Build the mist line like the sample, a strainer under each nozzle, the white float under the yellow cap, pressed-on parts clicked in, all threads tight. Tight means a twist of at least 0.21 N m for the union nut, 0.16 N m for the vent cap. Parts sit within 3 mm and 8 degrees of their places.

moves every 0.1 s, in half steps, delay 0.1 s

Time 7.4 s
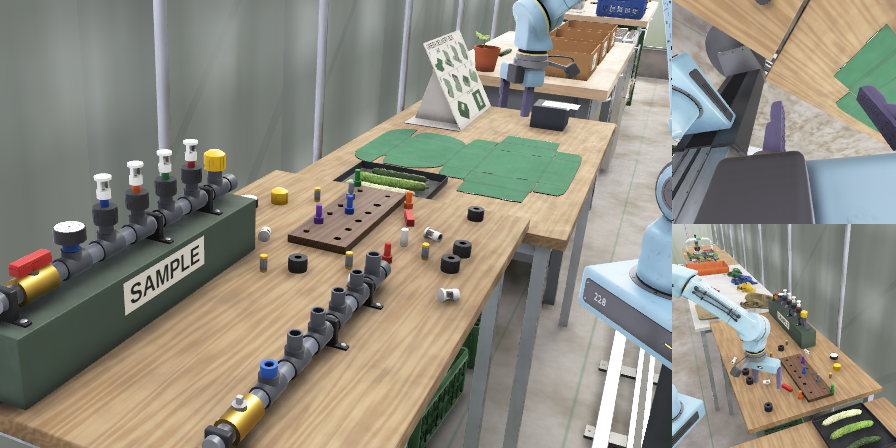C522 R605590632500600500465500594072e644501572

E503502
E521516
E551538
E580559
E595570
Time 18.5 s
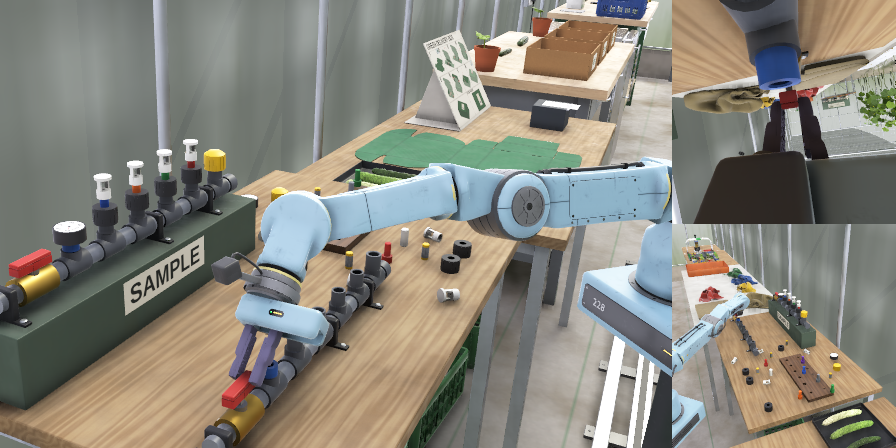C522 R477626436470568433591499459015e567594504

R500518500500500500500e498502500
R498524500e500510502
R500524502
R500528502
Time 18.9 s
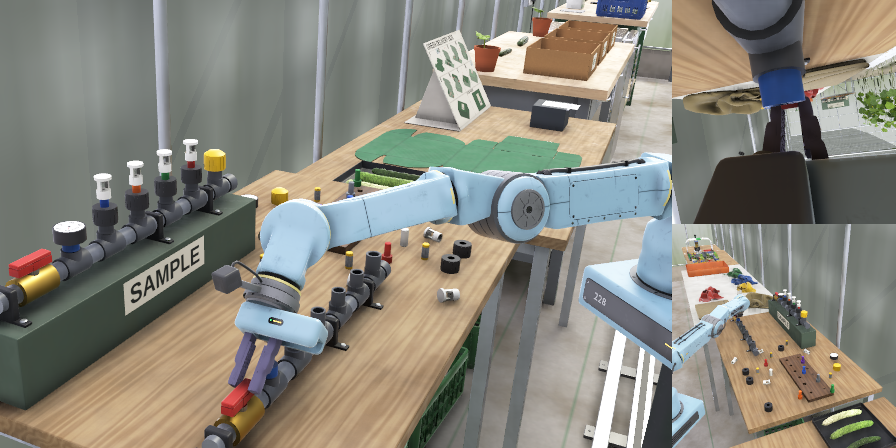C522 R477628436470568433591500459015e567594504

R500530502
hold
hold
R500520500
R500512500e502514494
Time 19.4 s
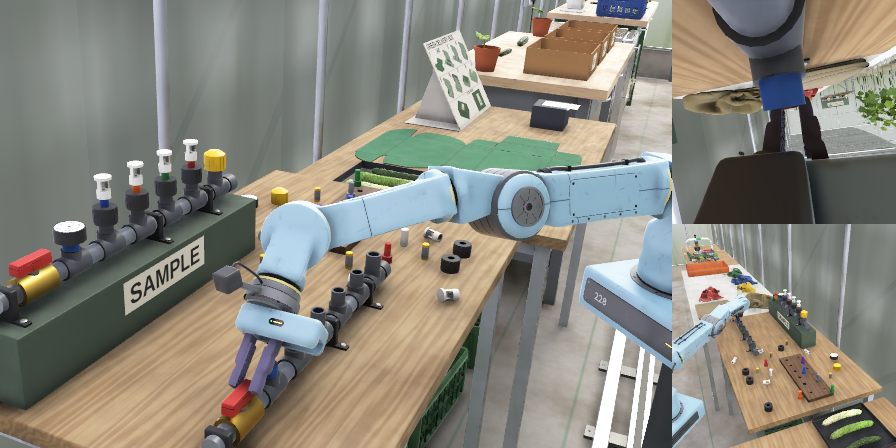C522 R477628436470567432591500459015e567593504

R500506500e502520492
R500500500e502516494
R500498502e502504498
hold
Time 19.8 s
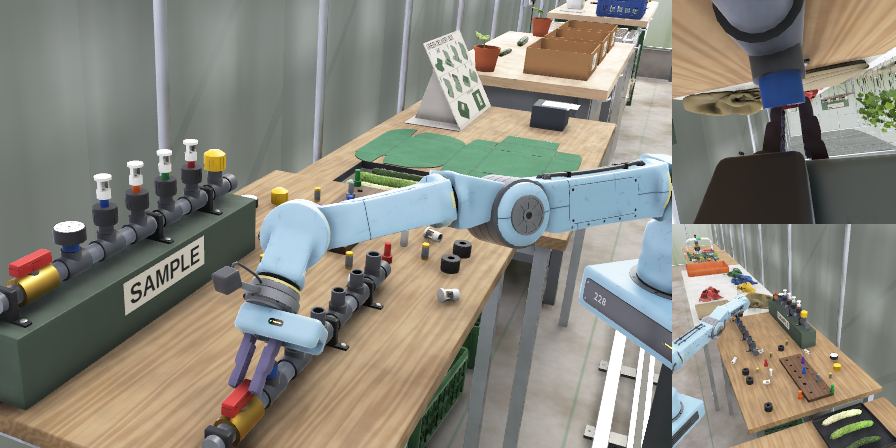C522 R477628436471568433591500460015e567596503

hold
hold
R500500500500500500500
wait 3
R500500500500500500539
hold
hold
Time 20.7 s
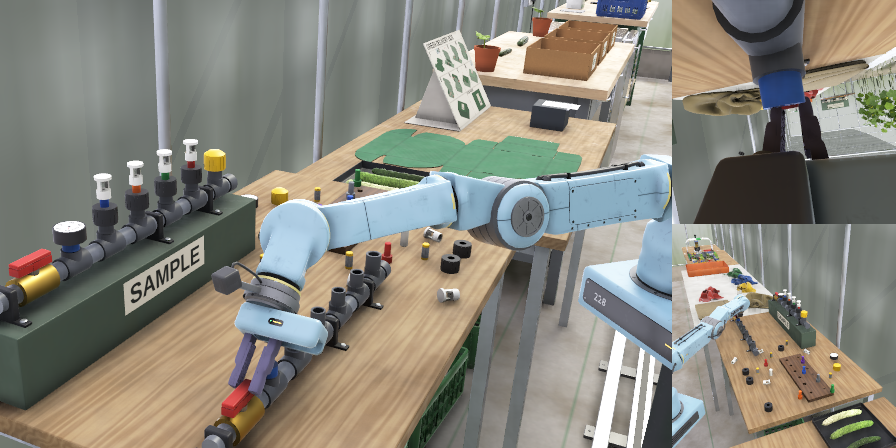C522 R477628436471568433591500460015e567596503

hold
hold
hold
R500498502e496484504
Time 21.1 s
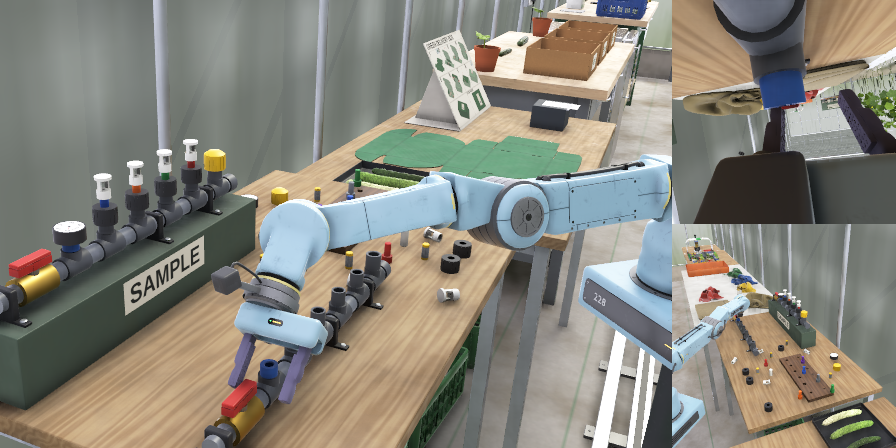C522 R477628436471568433591500460054e567596503

R500490508
R503480516
R505456518502500500500
R505430514502498502500
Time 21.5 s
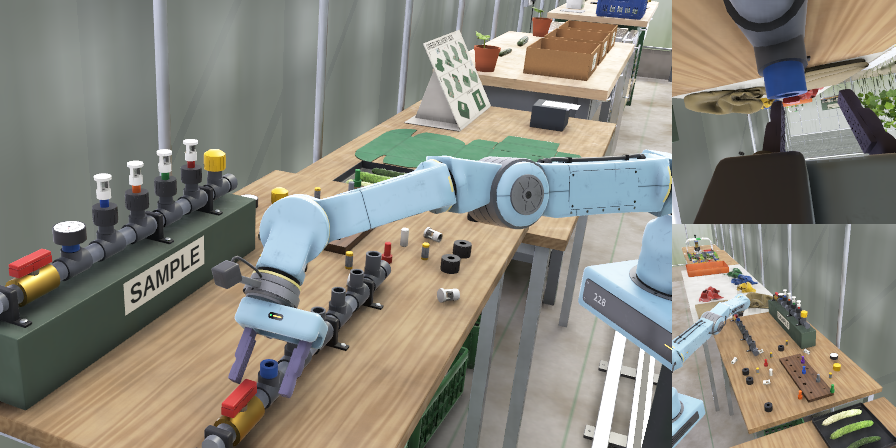C522 R478625438471568433591500460054e567583507

R505430526510490510500
R510454550521480519500
R514472563525474527500
R517480575529468533500
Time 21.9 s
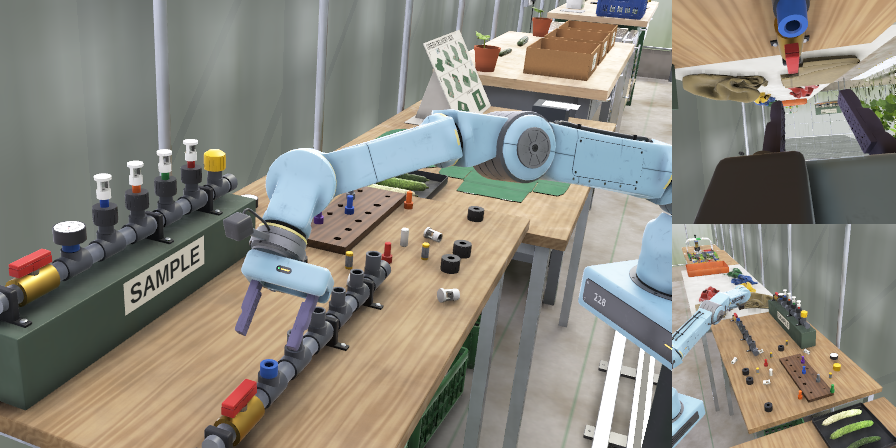C522 R479614444470571437594510467054e568570511

R520490591539458537500
R522498605546450540500
R522500609548446540500
R522502611549446536500
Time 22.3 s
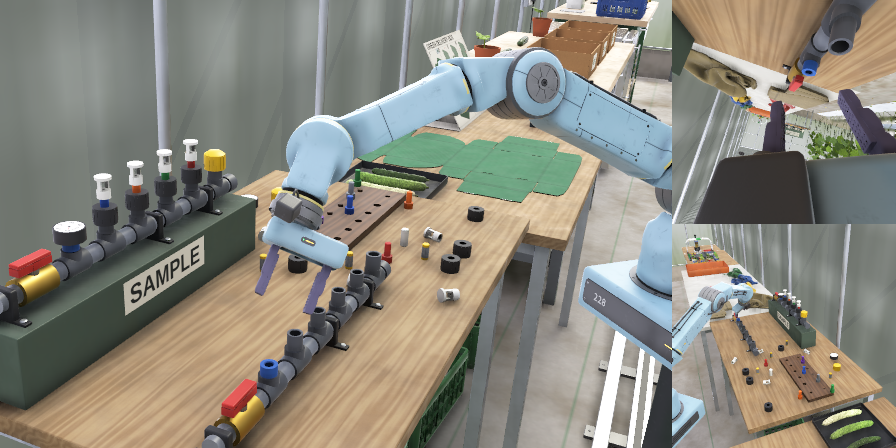C522 R483611464467579448591541504054e572551524

R522504609549444532500
R522502609549442530500
R518502609551442528500
R516502609551442526500
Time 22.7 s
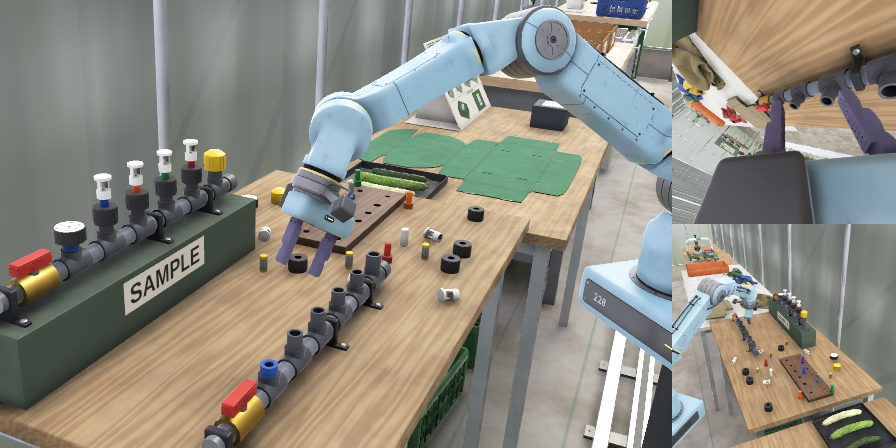C522 R488611488464586464565551557054e577539536

R512502610553440522500
R508502610553438518500
R504502608553438516500
R500500610553438512500
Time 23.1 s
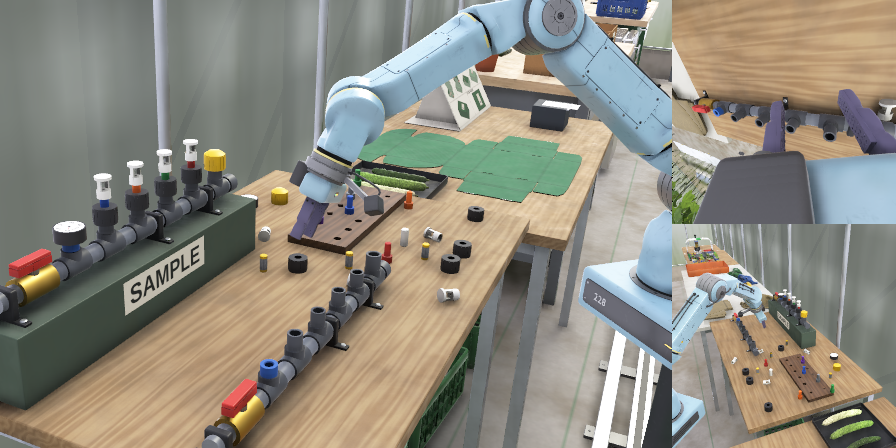C522 R492611512461590482521528594054e582532545

R498500608554438508500
R494500606552438506500
R492500606552438504500
R488500607554438500500
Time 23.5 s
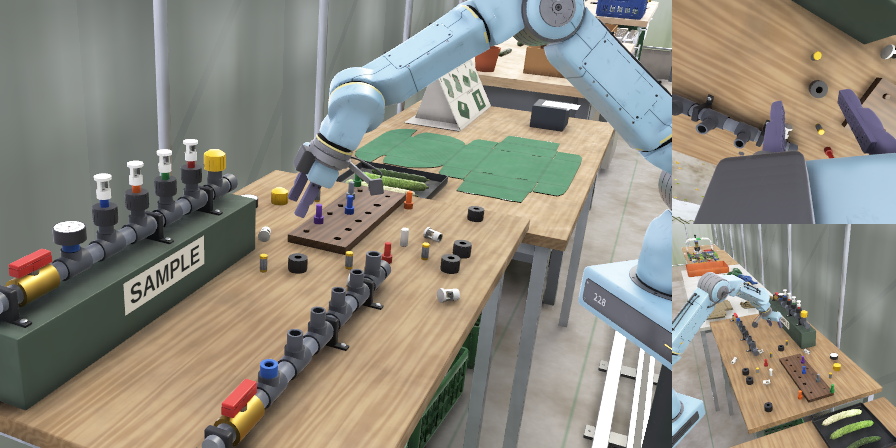C522 R491611536459591499473488596054e584530553

R484500605556438498500
R480500605554440494500
R478500607554440490500
R474500607556440488500
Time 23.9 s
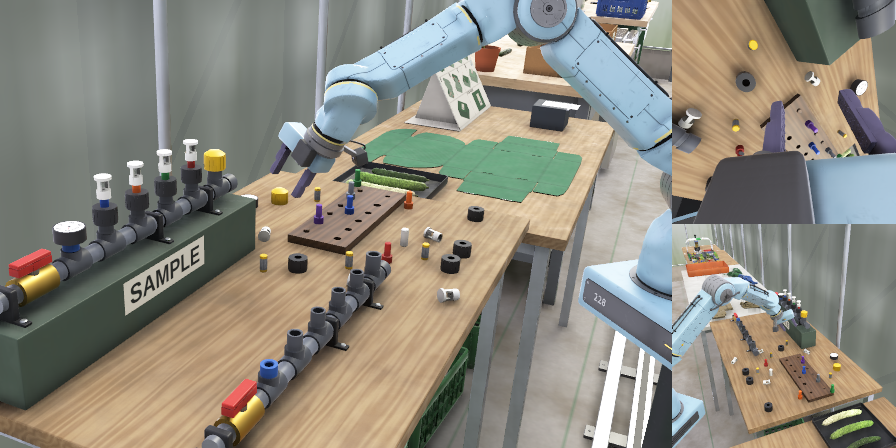C522 R488611560457589517434456561054e584532560

R472498603555442486500e485528533
R470498603555442482500
R468498605555444478500
R470502605557446476500
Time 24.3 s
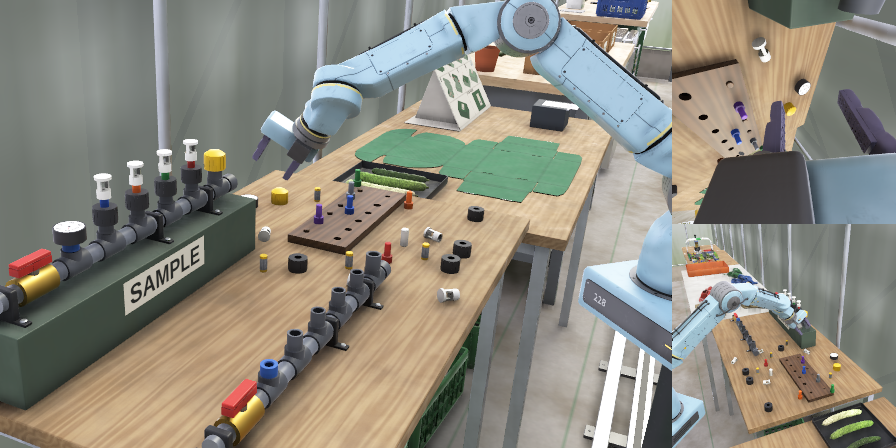C522 R481611586456582536411454497054e579540568

R470512601557446474500
R470528599553450472500
R473552587547458472500
R481568567537468479500
